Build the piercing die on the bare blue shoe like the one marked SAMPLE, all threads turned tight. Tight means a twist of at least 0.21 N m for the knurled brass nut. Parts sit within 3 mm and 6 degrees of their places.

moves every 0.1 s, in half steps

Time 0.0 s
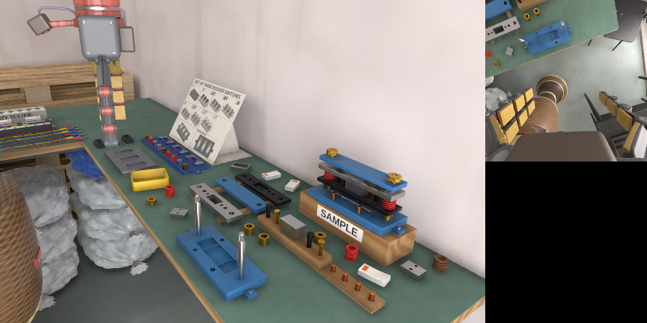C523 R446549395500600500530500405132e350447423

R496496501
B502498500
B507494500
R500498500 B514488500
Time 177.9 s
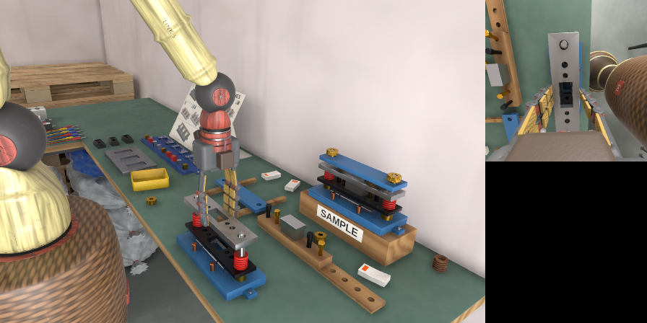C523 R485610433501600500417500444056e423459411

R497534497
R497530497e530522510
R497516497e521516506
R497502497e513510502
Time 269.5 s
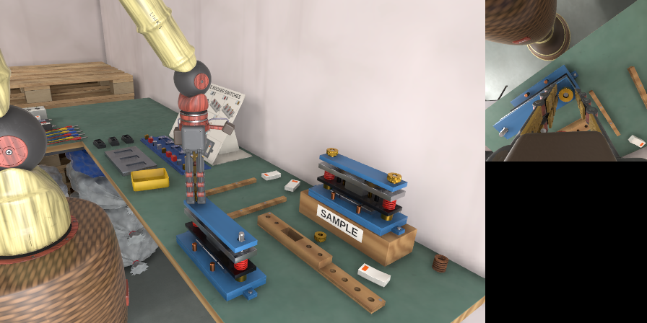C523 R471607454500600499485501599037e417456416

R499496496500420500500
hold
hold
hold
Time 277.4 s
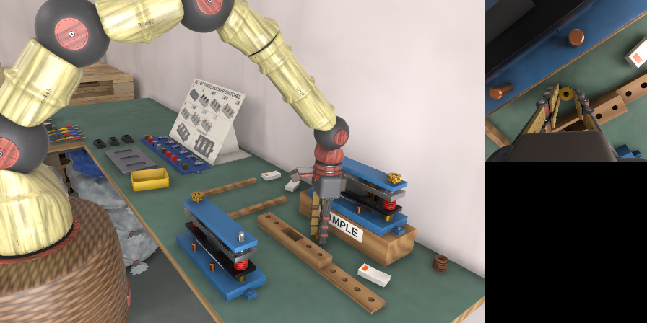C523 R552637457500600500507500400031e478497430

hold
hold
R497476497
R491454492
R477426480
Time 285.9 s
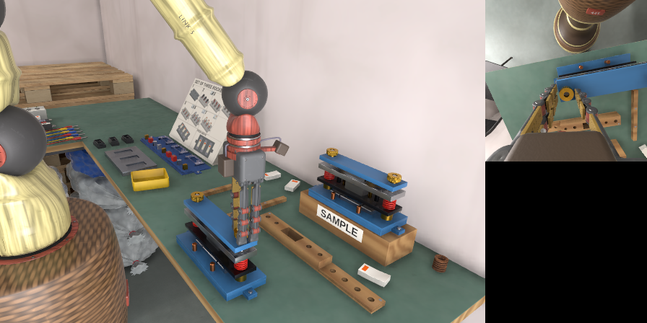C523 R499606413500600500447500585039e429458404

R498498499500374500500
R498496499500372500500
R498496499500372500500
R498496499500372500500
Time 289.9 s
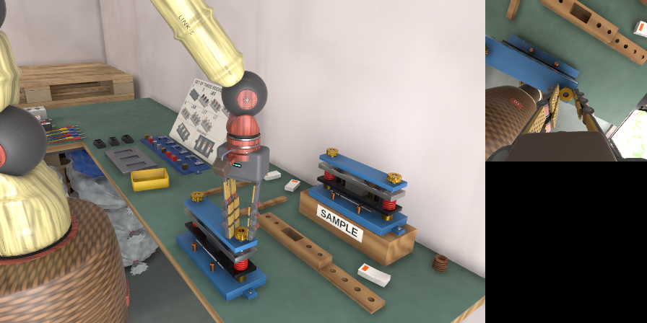C523 R499606413500600500585500448030e429458404

R498498499500628500500
R498498499500628500500
R498498499502628499500
R498498499502628499500
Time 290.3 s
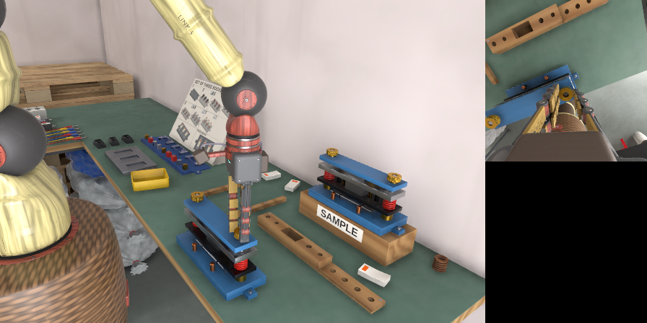C523 R499606413500600500513500401030e429458404

R498498499500628500500
R499498498500628500500
R499498498502628499500
R499498498500630500500
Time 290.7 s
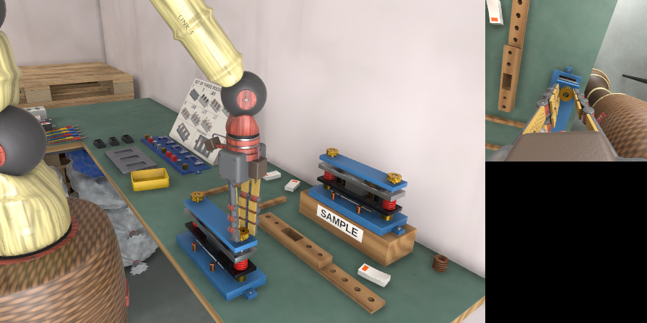C523 R499606413500600500431500428030e430458404

R499498498500630500500
R499498498499628498500
R499498498499628498500
R499498498499628498500
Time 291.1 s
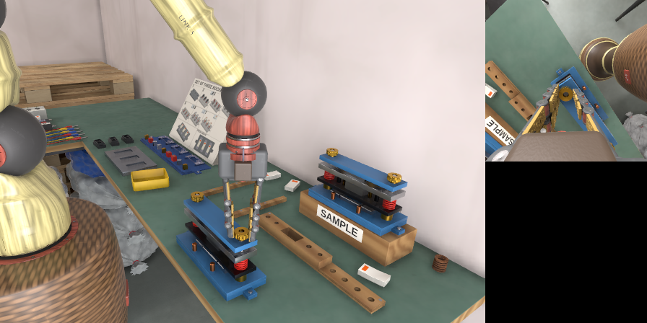C523 R499606413500600499400500509030e430458405

R499498498501628498500
R499498496501628498510
R499498496499628498509
R499498496500620500500
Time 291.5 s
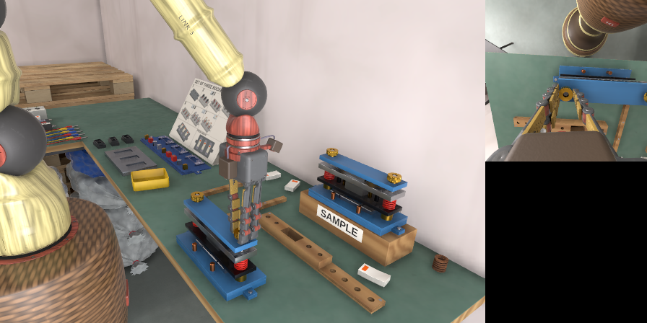C523 R499606413500600500445500583031e430458404

R499498496500578500500
R499498498500534500500
R498496499
hold
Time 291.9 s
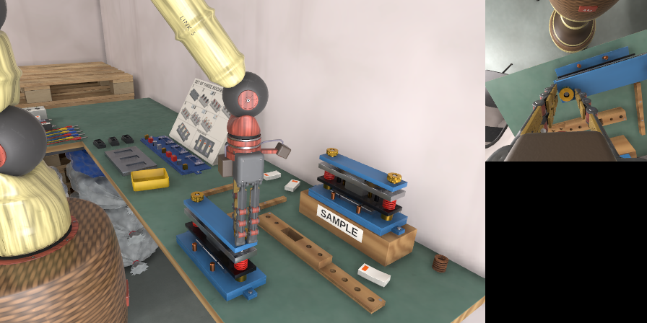C523 R499606413499600500467500594039e430458404

R498496499499498498500
hold
hold
R498498499500450500500
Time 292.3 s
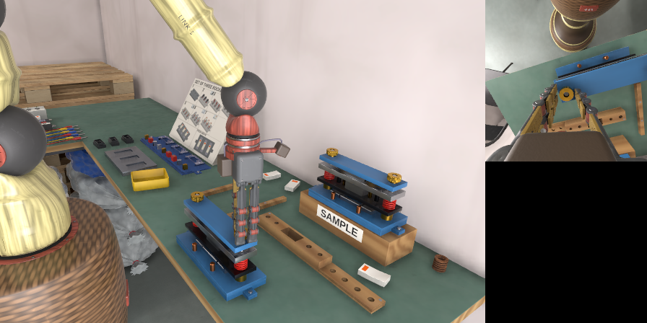C523 R499606413500600500465501593039e429458404

R498498499500400500500
R498498499500374500500
R498498499500372500500
R498498499500372500500
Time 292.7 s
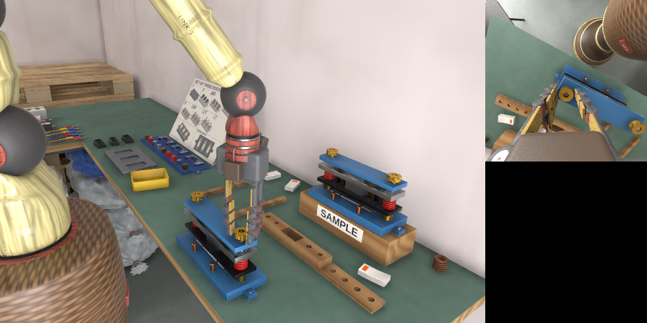C523 R499606413500600500406500534039e429458404

R498496499500372500500
R499496498498372501500
R499496498498372501500
R498498499500372500500
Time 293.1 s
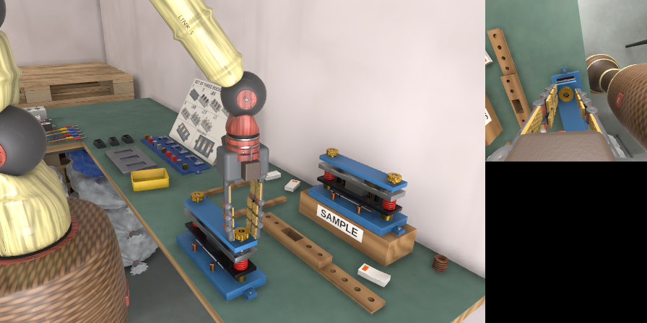C523 R499606413500600500415500448039e429458404

R498498499500372500500
R498498499500372500500
R498498499500372500500
R499498498500372500500
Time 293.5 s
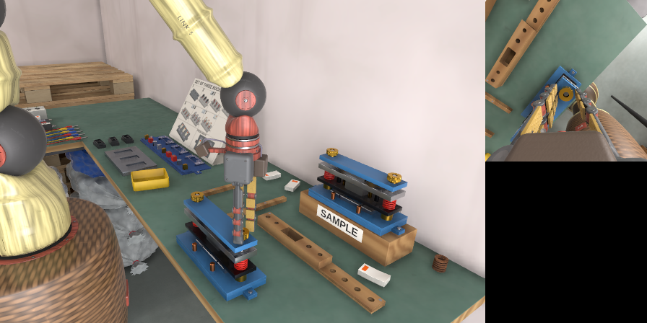C523 R499606413500600500488501401039e429458404

R499496498500372500500
R499496498498372501500
R498496499498372501500
R498498499500370500500
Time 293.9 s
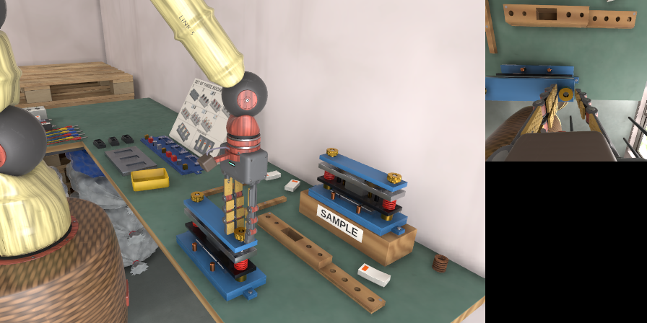C523 R499606413500600500570500428039e430458404

R498498499500370500500
R499498498500372500500
R498496499500372500500
R498496499500372500500
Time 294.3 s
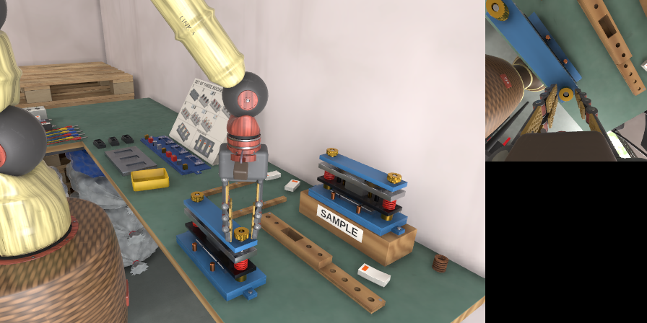C523 R499606413499600500599501510039e430458404

R498496499500372500500
R499498498500372500500
R499498498500372500480
R499498498500372500500
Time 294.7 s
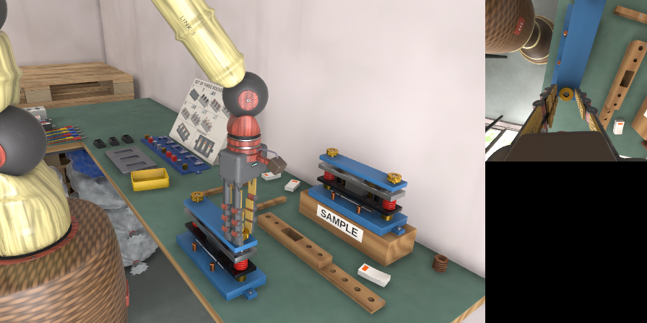C523 R499606413499600500554501584039e430458404

R498496499500380500500
R498496499500422500500
R498496499500468500500
hold
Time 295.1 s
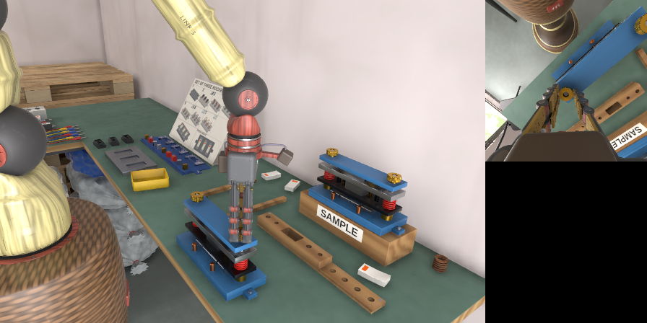C523 R499606413499600499511501599030e430458405

hold
hold
hold
R497498497500550500500
R497498497500600500500
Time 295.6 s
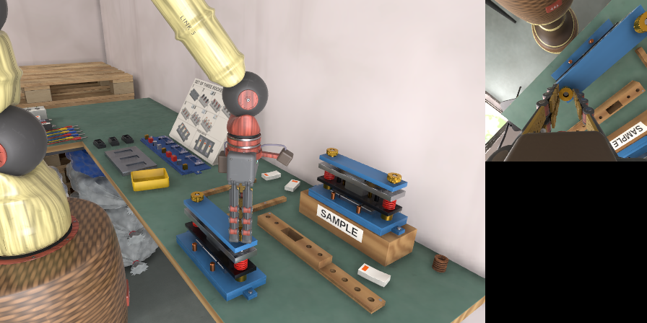C523 R499606413499600499521501598030e430458404

R497498497502628499500
R497498497502630499500
R498498499500630500500
R498498499500630500500
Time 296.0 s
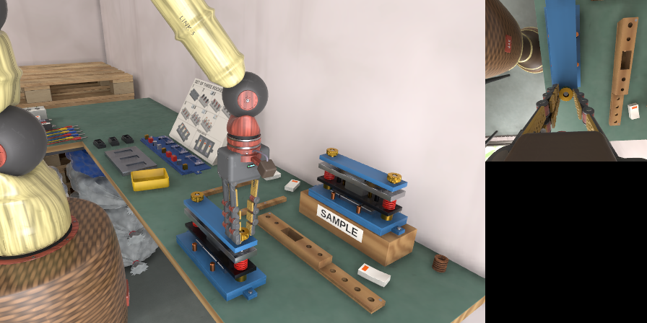C523 R499606413499600500589501545030e430458404

R498498499500630500500
R498498499500628500500
R498498499500628500500
R498498499502628499500
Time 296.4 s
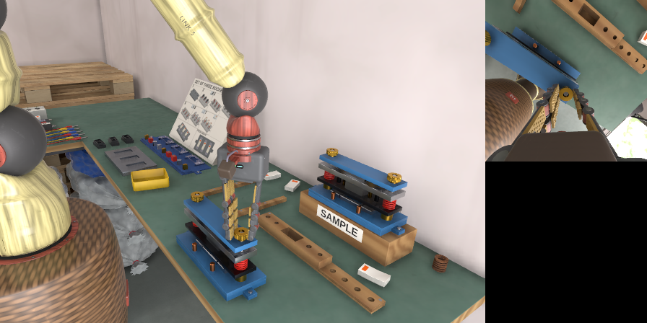C523 R499606413499600500591501458030e430458404

R498498499502628499500
R499498498500628500500
R499498498500628500500
R499498498500628500500
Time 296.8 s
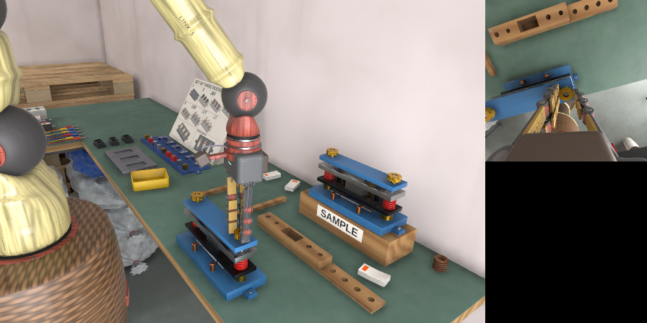C523 R499606413500600500524500403030e430458404

R499498498499630498500
R499498498499630498500
R499498498499628498500
R499498498502628499500
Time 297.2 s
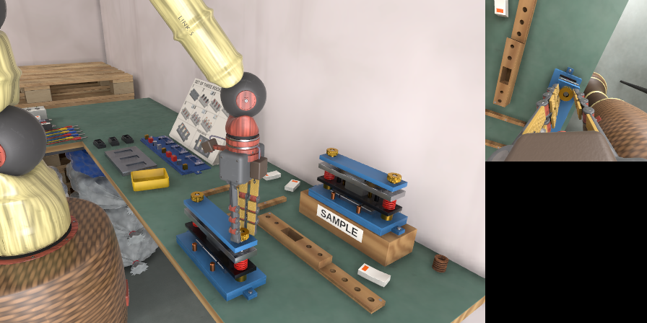C523 R499606413500600500439500421030e430458404

R499498498502628499500
R499498498500628500500
R499498496499628498500
R499498496499628498500
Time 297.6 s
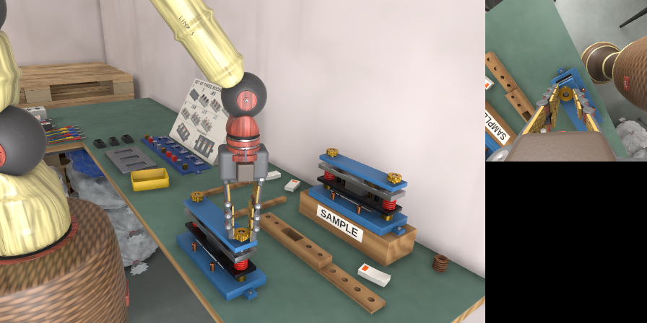C523 R499607413500600500400500498030e430458404

R499498496500628500500
R499498496500630500510
R499498496499630498509
R499498496499620498500
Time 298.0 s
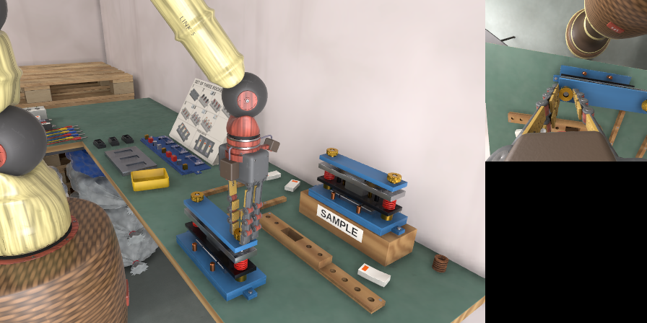C523 R499607413500600500436500577030e430458404

R497498497500578500500
R498496499500532500500
hold
hold
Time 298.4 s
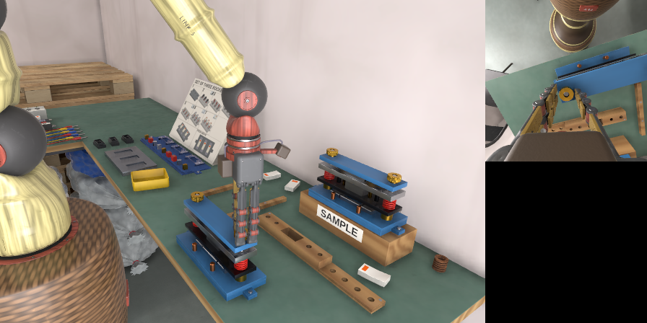C523 R499606413500600499467500594039e430458405

R498498499
hold
hold
R498498499500450500500
R498498499500400500500
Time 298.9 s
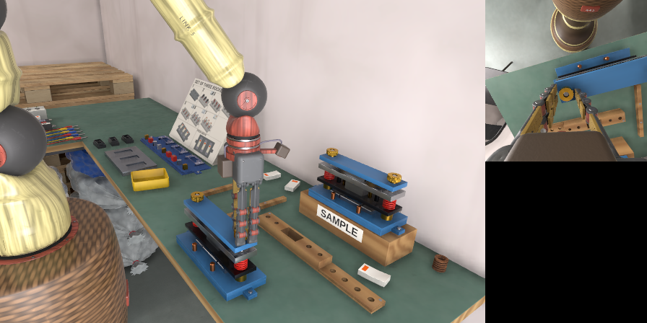C523 R499607413500600499456501590039e430458405

R498498499500374500500
R499496498500374500500
R499496498500372500500
R498496499500372500500
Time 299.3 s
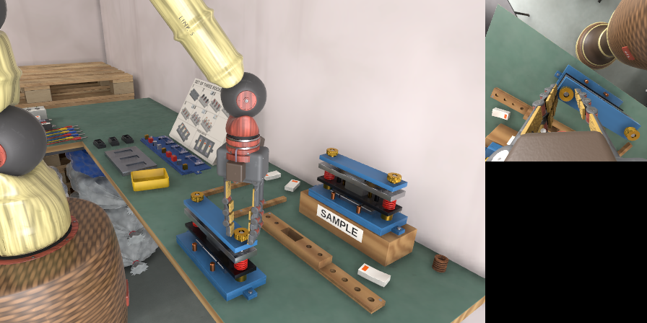C523 R499607413500600500403500523039e430458404

R498498499500372500500
R498498499500372500500
R498498499500372500500
R498496499500372500500
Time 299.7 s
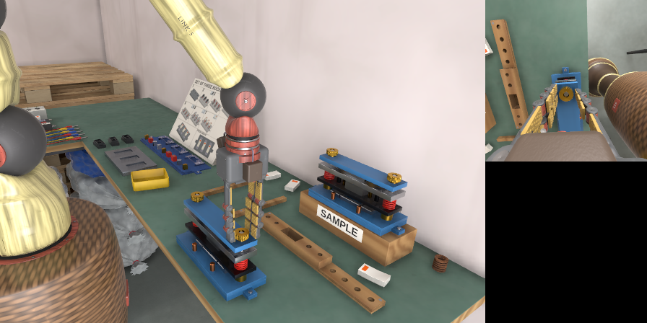C523 R499607413500600500421501439039e430458404

R499496498500372500500
R499498498498370501500
R498498499498370501500
R498498499500372500500
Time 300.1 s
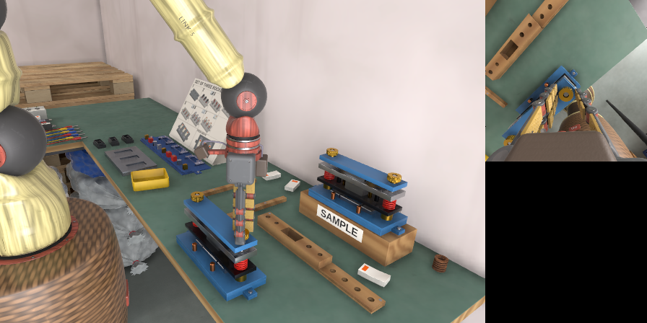C523 R499607413500600500500500400039e430458404

R498496499500372500500
R497496497500372500500
R498496499500372500500
R499498498500372500500
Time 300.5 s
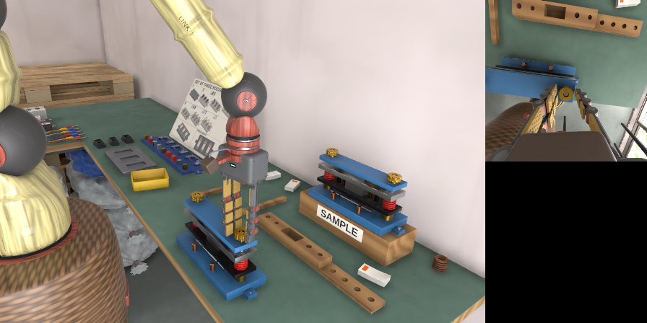C523 R499606413500600500578501437039e430458404

R499498498500372500500
R498498499500372500500
R498496499500372500500
R498496499499372498500
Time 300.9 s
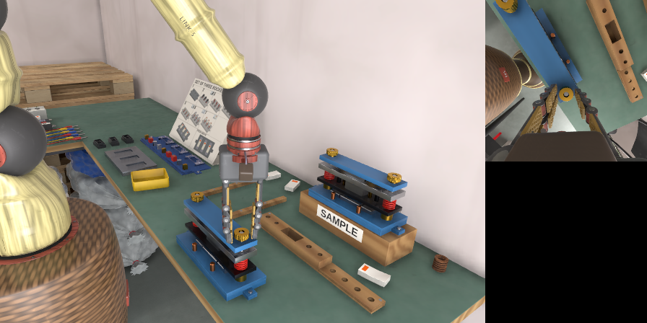C523 R499607413499600500598501521039e430458404

R499498498499372498500
R498498499500372500480
R498498499500372500500
R498496501500380500500
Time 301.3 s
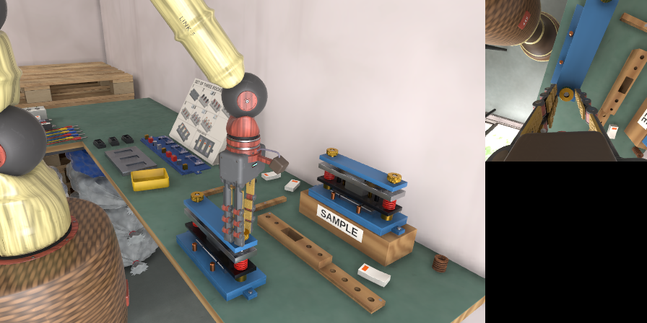C523 R499607413500600500545500590039e430458404

R498496499500422500500
R498496499500468500500
R499498498500494500500
hold
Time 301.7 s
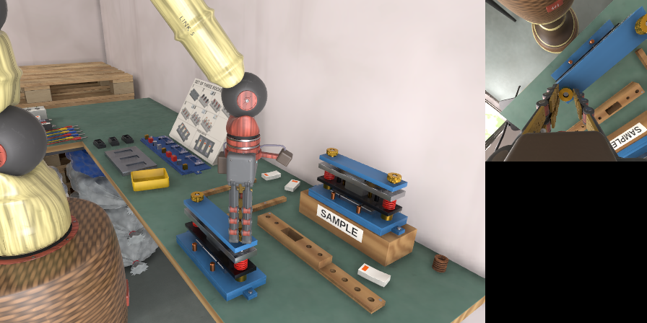C523 R499606413500600500511500599030e430458404

hold
hold
hold
R497498497500550500500
R497498497500600500500
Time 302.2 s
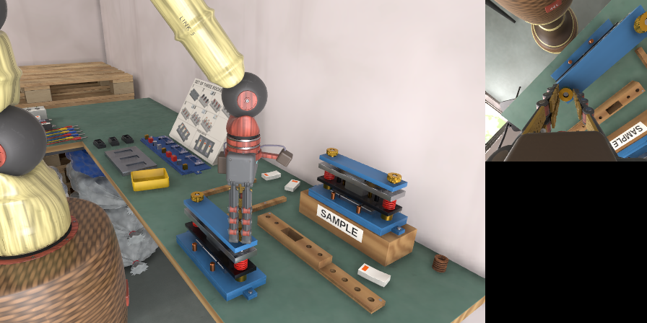C523 R499606413500600500521500598030e430458404

R497498497500626500500
R497498497500628500500
R497498497500628500500
R497498497500628500500
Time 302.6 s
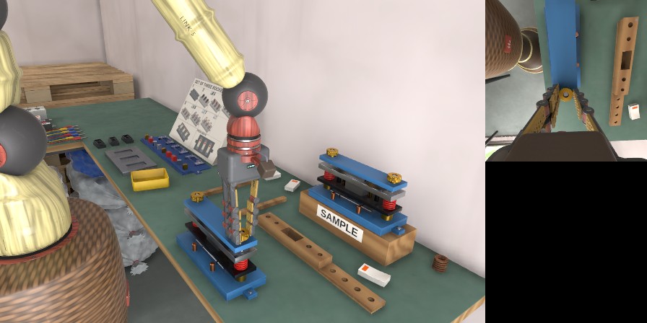C523 R499607413499600500589500545030e430458404

R497498497500628500500
R497498497500630500500
R497498497500630500500
R497498497500628500500
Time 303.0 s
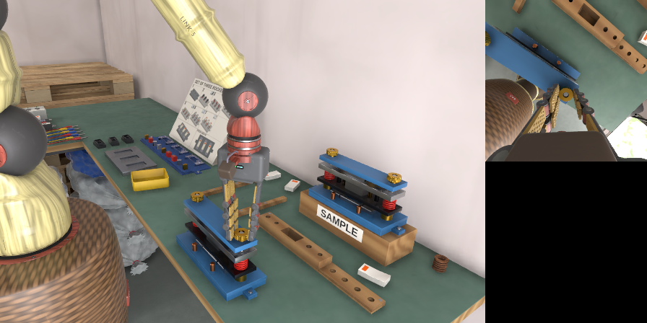C523 R499607413499600500591501458030e430458404

R498498499500628500500
R498498499500628500500
R498498499499628498500
R498498499499628498500
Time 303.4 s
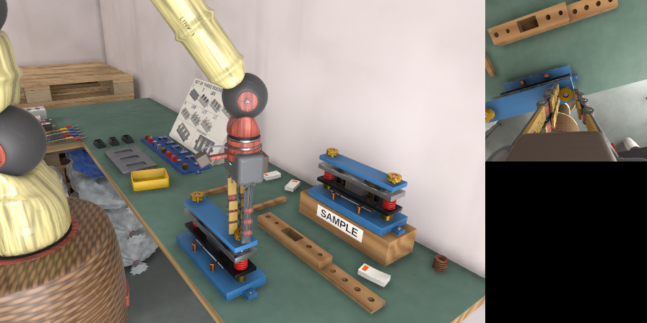C523 R499607413500600500524500403030e430458404

R498498499500628500500
R498498499502628499500
R498498499502630499500
R498498499500630500500
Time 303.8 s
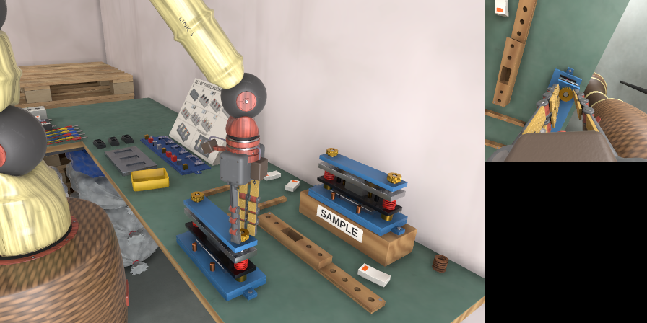C523 R499607413500600500439500421030e430458404

R498498499500628500500
R498498499502628499500
R499498498499628498500
R499498498499628498500
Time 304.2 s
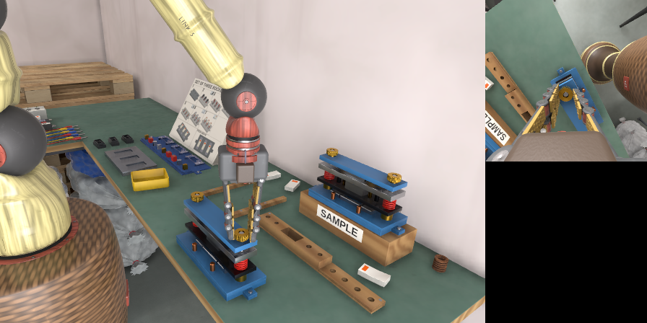C523 R499607413500600500400500498030e430458404

R499498498499628498500
R499498498501630498510
R499498498501630498509
R499498498499620498500
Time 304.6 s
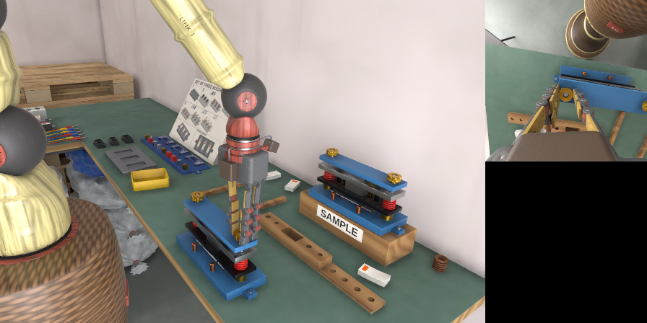C523 R499607413500600500436500577031e430458405

R499498498500578500500
R498498499500532500500
hold
hold
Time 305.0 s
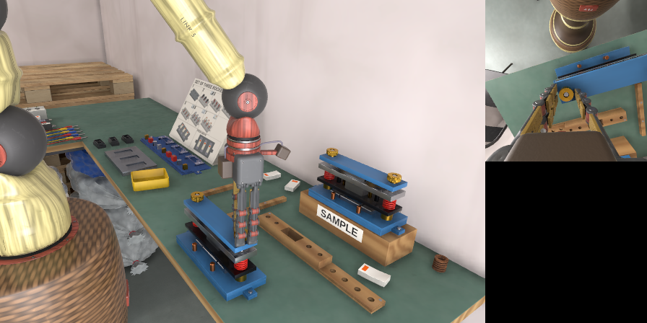C523 R499607413500600500467500594039e430459405

hold
hold
hold
R499496498500454500500
R498496499500406500500
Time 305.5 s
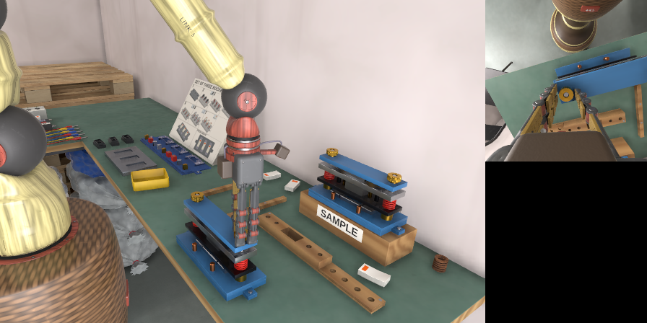C523 R499607413500600499457500590039e430459405

R498496499500380500500
R498498499500378500500
R499498498500378500500
R498498499500378500500
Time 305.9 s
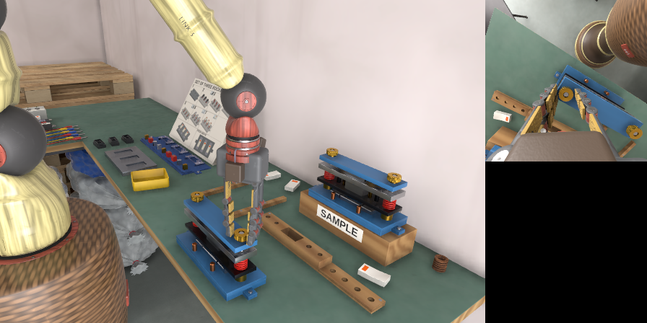C523 R499607413500600500404500528039e430458405

R498496499500378500500
R498496499500378500500
R499496498500380500500
R499498498500380500500
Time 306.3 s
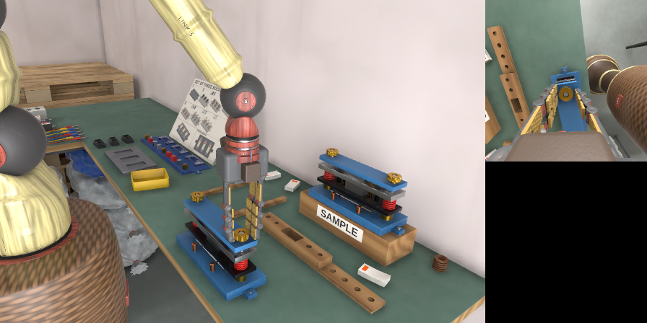C523 R499607413500600500416500446039e430458404

R499498498500378500500
R498498499500378500500
R498496499500378500500
R498496499500378500500
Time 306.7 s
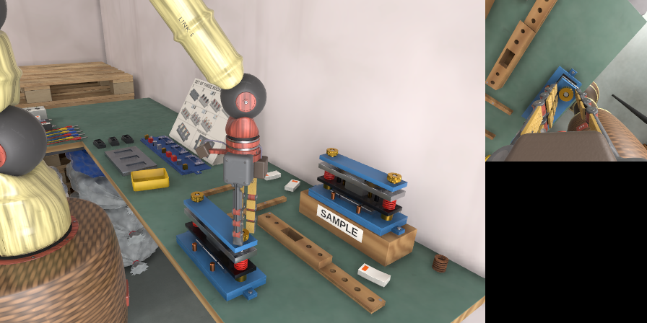C523 R499607413500600501485501401039e430458404

R498496499500378500500
R498498499498378501500
R498498499498380501500
R498498499500380500500
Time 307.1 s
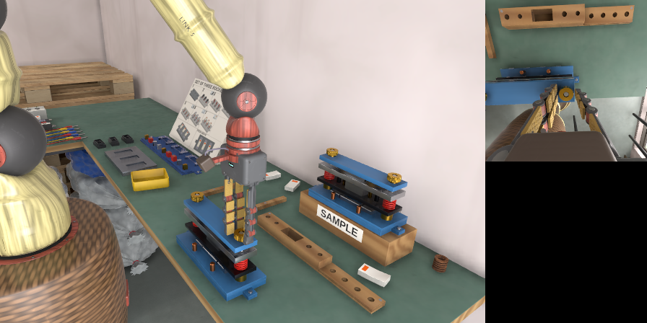C523 R499607413499600500564500423039e430458404

R499496498500378500500
R499496498500378500500
R498496499500378500500
R498498499500378500480
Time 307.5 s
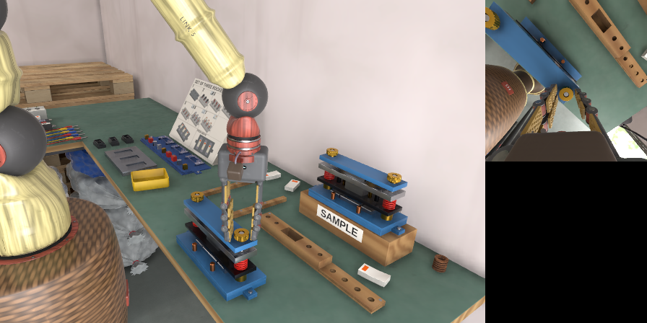C523 R499607413499600500600501498039e430458404

R498498499500378500500
R498498499500386500500
R498496499500426500500
hold
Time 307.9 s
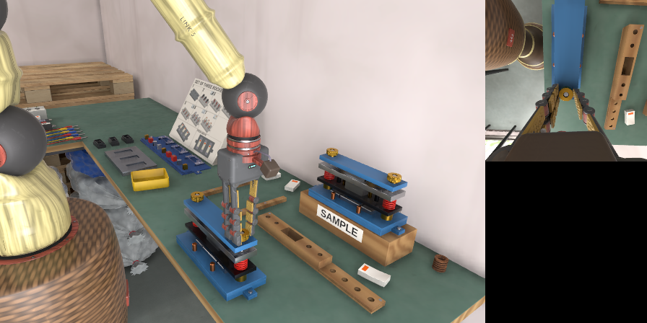C523 R499607413500600500576501565031e430458405

R495496497500496500500
hold
hold
hold
hold
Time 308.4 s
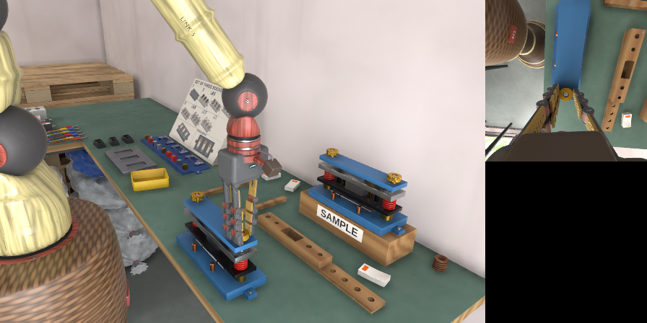C523 R499607413500600500574501567030e430458404

R495496497500548500500
R495496497502594499500
R495496497502620499500
R495496497502624499500
